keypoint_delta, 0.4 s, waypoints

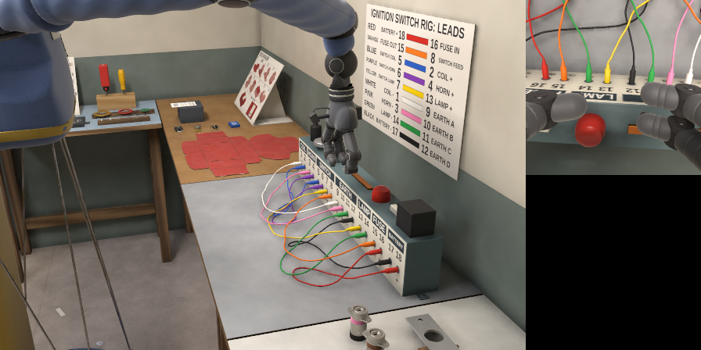R 189 513 1310, 4 100 -2, -23 3 97, 44, tips 0 -34 159, 15 32 160, -15 33 160. Base. Camera 737, -1 37 93, 100 2 0

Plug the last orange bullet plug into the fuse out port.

R478400572505499492503501500t500500500i500500500m500500500 B500500500
